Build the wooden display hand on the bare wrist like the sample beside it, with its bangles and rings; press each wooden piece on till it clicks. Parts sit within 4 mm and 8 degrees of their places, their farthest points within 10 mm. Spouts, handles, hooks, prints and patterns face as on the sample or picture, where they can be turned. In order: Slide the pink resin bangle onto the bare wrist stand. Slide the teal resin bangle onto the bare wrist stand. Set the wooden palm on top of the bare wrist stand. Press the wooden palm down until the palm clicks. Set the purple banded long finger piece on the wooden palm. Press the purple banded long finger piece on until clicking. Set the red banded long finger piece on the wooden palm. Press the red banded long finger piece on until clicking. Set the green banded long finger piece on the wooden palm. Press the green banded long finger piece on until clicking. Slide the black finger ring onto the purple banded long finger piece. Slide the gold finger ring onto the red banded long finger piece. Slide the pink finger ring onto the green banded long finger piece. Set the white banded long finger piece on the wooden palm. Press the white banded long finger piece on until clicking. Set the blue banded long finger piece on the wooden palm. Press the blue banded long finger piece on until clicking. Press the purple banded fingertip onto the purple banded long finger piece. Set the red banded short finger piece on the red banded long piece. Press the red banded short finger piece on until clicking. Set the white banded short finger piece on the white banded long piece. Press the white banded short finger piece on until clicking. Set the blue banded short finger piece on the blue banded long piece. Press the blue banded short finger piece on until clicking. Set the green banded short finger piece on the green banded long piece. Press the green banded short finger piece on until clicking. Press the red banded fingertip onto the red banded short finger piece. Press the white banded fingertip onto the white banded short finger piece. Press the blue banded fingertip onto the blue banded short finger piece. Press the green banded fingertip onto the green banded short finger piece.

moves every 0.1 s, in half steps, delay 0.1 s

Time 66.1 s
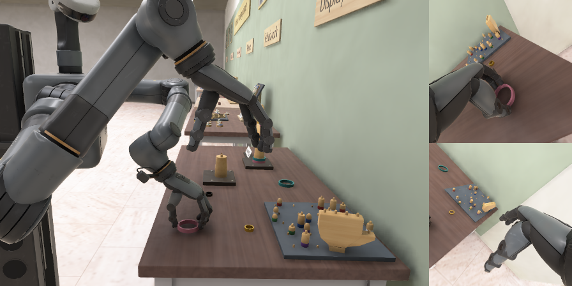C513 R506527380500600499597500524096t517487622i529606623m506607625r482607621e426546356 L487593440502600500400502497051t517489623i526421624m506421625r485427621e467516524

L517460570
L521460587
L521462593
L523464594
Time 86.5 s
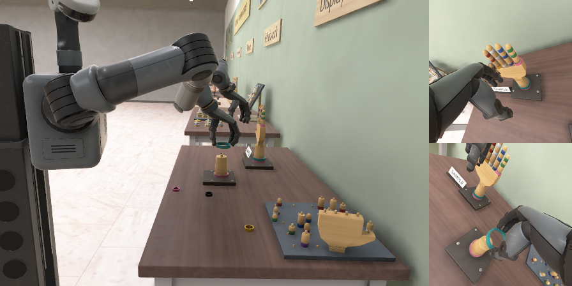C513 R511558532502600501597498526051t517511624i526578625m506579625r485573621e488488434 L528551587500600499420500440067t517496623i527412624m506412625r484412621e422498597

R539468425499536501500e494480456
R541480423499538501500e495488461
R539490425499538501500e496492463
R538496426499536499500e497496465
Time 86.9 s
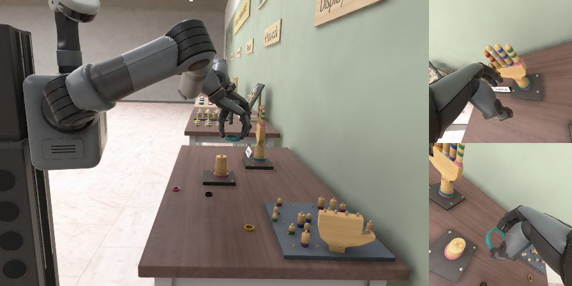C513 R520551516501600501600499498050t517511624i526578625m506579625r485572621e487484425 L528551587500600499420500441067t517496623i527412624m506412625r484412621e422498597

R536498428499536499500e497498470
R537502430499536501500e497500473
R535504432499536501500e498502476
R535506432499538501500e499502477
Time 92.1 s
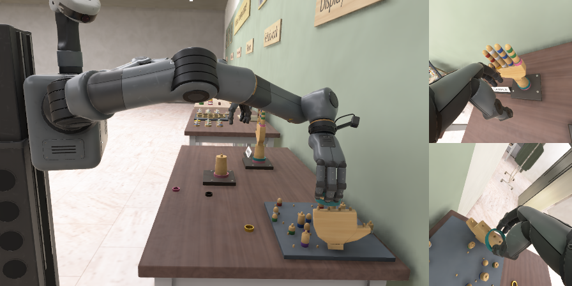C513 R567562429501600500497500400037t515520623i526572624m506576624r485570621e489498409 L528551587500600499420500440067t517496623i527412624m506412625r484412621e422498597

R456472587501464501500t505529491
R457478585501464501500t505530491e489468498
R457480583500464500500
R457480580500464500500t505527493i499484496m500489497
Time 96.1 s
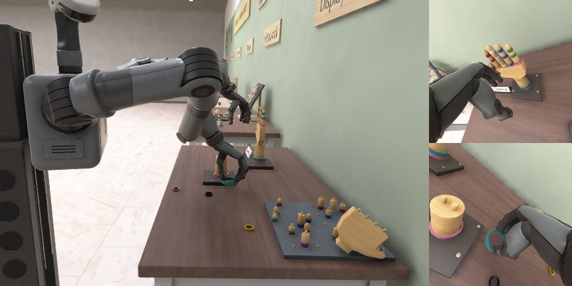C513 R516590509499600501600501503037t514520623i526572625m506575625r486567621e492501425 L528551587500600499420500441067t517496623i527412624m506412625r484412621e422498597

R500526497499500499500
R500508500
hold
hold
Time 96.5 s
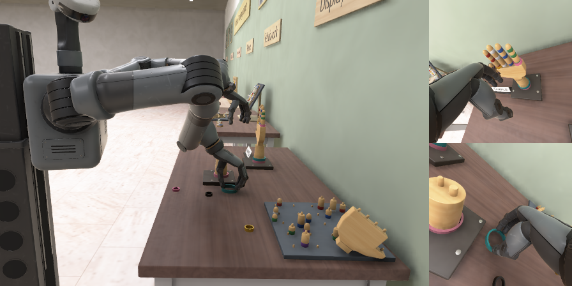C513 R516593509500600500600500503037t514520623i526572625m506575625r486567621e493503426 L528551587500600499420500440067t517496623i527412624m506412625r484412621e422498597

hold
R500502500
R500504500
R500506500
R500506500
R500500500t505524494i499486496m500490497
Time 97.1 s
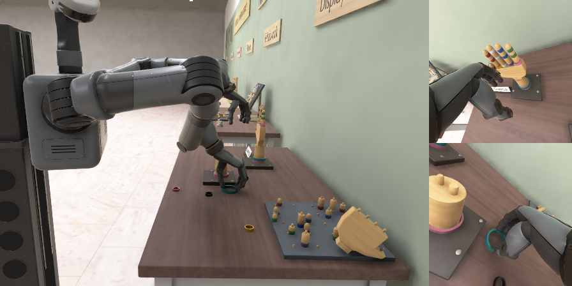C513 R516594509500600500600500503037t514520623i526572625m506575625r486567621e493504426 L528551587500600499420500440067t517496623i527412624m506412625r484412621e422498597

Rt505526493i499485496
R500500500
hold
hold
hold
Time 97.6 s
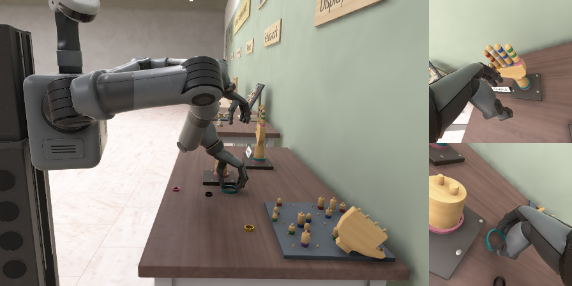C513 R516594509500600500600500503037t514520623i526571625m506575625r486567621e493504426 L528551587500600499420500440067t517496623i527412624m506412625r484412621e422498597

Rt504525494
Rt504517496i499492498m500495498r500505500
Rt503499500i501506500m500506499r499513501
R500498500t503485500i502517500m500511500r498519500
Rt502481500i502519500m500512500r499515500
R500498500m500511500r499512499
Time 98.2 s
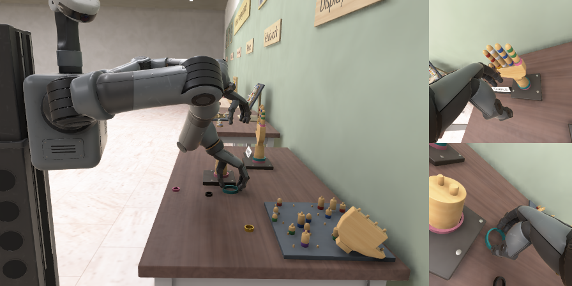C513 R516594509500600500600500503058t517510624i527585625m506584625r484584621e493504426 L528551587500600499420500440067t517496623i527412624m506412625r484412621e422498597

R500496500t500493500i501505500
hold
R500496500
R500496500
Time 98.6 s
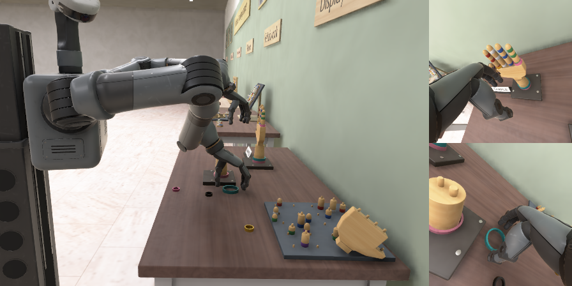C513 R516593509500600500600500503071t517503624i528591625m506590625r484590621e493503426 L528551587500600499420500440067t517496623i527412624m506412625r484412621e422498597

R500496500
R499496499
hold
hold
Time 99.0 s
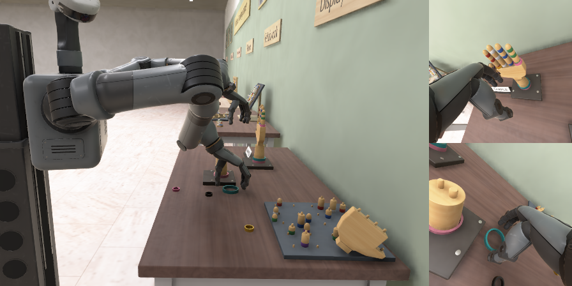C513 R516593509500600500600500503071t517503624i528590625m506590625r484590621e493503426 L528551587500600499420500440067t517496623i527412624m506412625r484412621e422498597

hold
R500508500
R500516500500500497500
R500514500
R500508500t500503500i500499500m500497500r500497500
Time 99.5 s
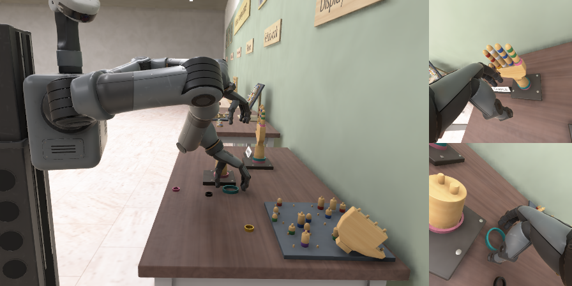C513 R516595509501600500600499503071t517503624i528590625m506590625r484590621e493505426 L528551587500600499420500440067t517496623i527412624m506412625r484412621e422498597

R500506500t500509500i499493500m500492500r501491500
R500508500t500512500i499489500m500488500r501488500
R500508500t500510500i499490500m500490500r500495500
R501508499t500504500i500496500m500495500r500495500
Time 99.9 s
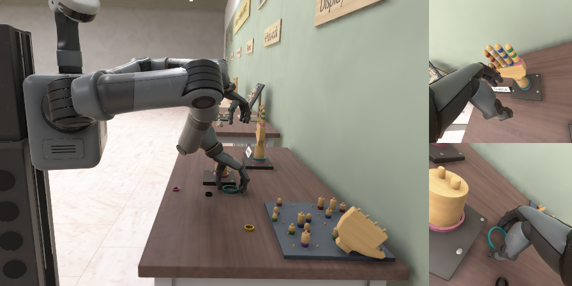C513 R516596509501600500600499503053t517512624i527582625m506581625r484580621e493506427 L528551587500600499420500440067t517496623i527412624m506412625r484412621e422498597

Rt500499500i500500499m500500499r500496500
R499506499t500505500i500499500
Rt500509500i500496500m500498500
R499508499t501510499i500495500
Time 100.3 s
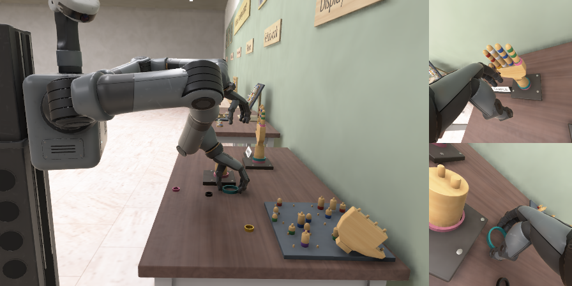C513 R516596509501600500600499503052t517512624i527581625m506581624r485577621e493506427 L528551587500600499420500440067t517496623i527412624m506412625r484412621e422498597

Rt501510499i500494499m500496500r500498500
R501508499499500499500m500495499
Rt501510499i500494499r500498500
R500506497
hold
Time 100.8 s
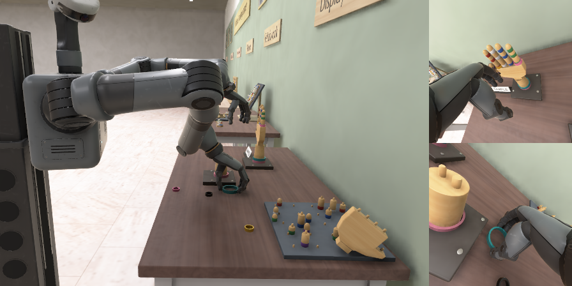C513 R516597509501600500600499504051t517513623i527580624m506580624r485575621e493506427 L528551587500600499420500440067t517496623i527412624m506412625r484412621e422498597

R501504499
R501498499
R500488500
R501468501
R505450507e494468495
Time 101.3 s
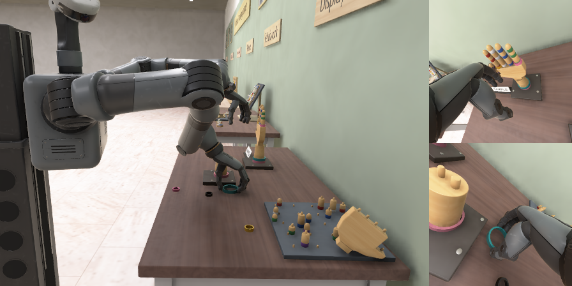C513 R516595509501600500600499503051t517513623i527580624m506580624r485574621e493504426 L528551587500600499420500440067t517496623i527412624m506412625r484412621e422498597

R514434521e492460506
R523422537e491460516
R526422554
R521430568500500500500
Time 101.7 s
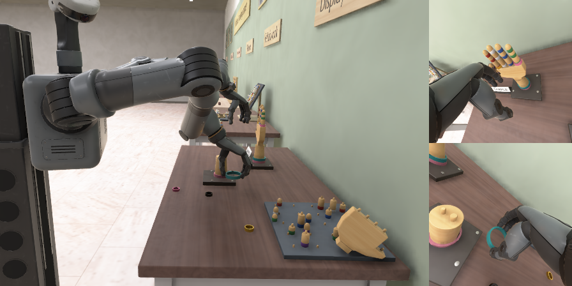C513 R520580515501600500600499503051t517513623i527580624m506580624r485574621e491497430 L528551587500600500420500440067t517496623i527412624m506412625r484412621e422498597

R501440576
R477448579e486482563
R452462567e484484559
R439478552e487492547
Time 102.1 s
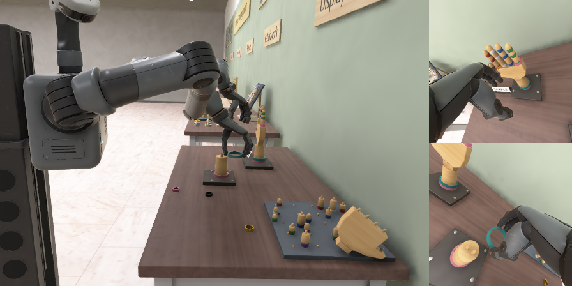C513 R518567531501600500600499503051t517513623i527580624m506580624r485574621e488493443 L528551587500600499420500440067t517496623i527412624m506412625r484412621e422498597

R446500532e490496532
R465514514
R483512504
hold
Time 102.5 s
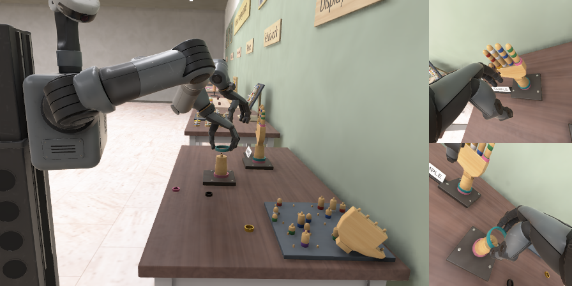C513 R508568537502600500600498503051t517513623i527580624m506580624r485574621e487493448 L528551587500600499420500440067t517496623i527412624m506412625r484412621e422498597

hold
R500500500
hold
R501502499
R501506499
R501510499
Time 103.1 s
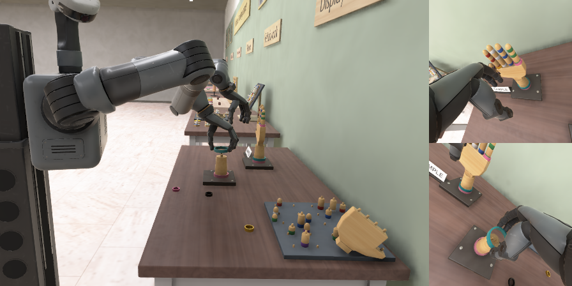C513 R508568537501600500600499503051t517513623i527580624m506580624r485574621e487494448 L528551587500600499420500440067t517496623i527412624m506412625r484412621e422498597

R500516500
R500522500
R500530500
R500548500
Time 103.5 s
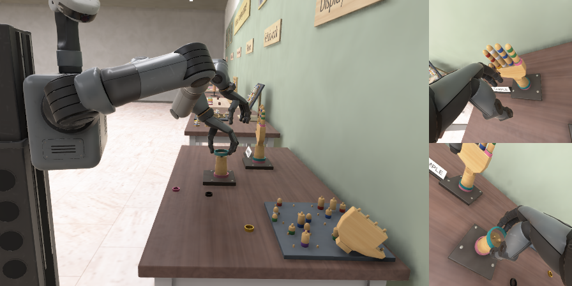C513 R508572537501600500600499503051t517513623i527580624m506580624r485574621e488496449 L528551587500600499420500440067t517496623i527412624m506412625r484412621e422498597

R501562499
R501568499e502530515
R500562500
R497540500
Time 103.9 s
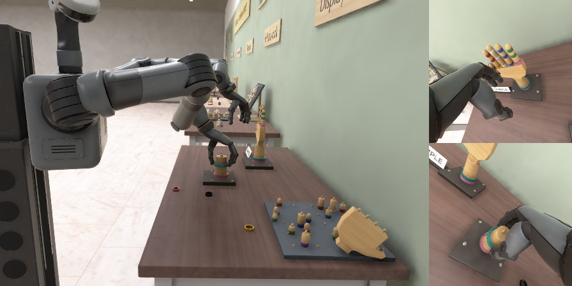C513 R508586537501600500600499503051t517513623i527580624m506580624r485574621e488503452 L528551587500600499420500440067t517496623i527412624m506412625r484412621e422498597

R499518499
R500508500
R500504500
hold
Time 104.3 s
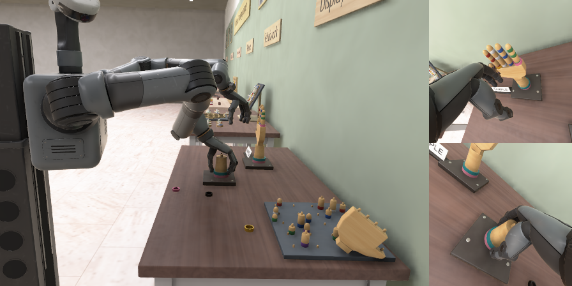C513 R508590537501600500600499503051t517513623i527580624m506580624r485574621e489505452 L528551587500600499420500440067t517496623i527412624m506412625r484412621e422498597

hold
R500502500t500505500i500497500m500498500
Rt499500500i500499500m500499500
Rt500499500i500501500m500501500r500501500
R499500499t500498500i500502500m500502500r500502500
Rt500498500i500503500m500503500r500503500
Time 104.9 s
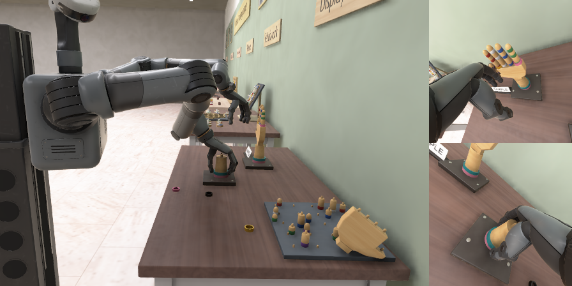C513 R508590537501600500600499503054t516511623i527582624m506581624r485575621e489505452 L528551587500600499420500440067t517496623i527412624m506412625r484412621e422498597

R501494499t500497500i500503500m500503500r500504500
R500478500t500492500i501508500m500508500r499513500
R500458500r499513500
R500434500m500506500
